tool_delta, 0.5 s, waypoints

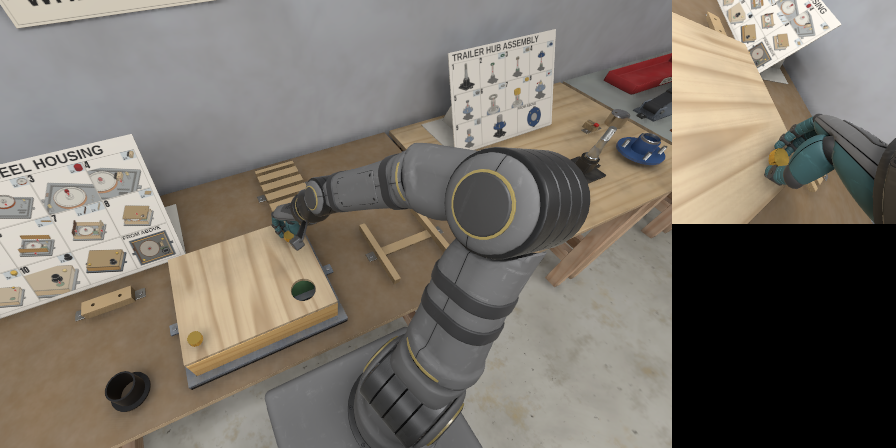R -103 580 436, 0 100 0, -78 0 62, 23, tips 13 22 104, 19 58 106, 3 57 106. Base. Camera 1484, 0 78 63, 100 0 0

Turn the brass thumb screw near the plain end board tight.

R498500498499500367507t499497500i499503499m500503500 B500500500
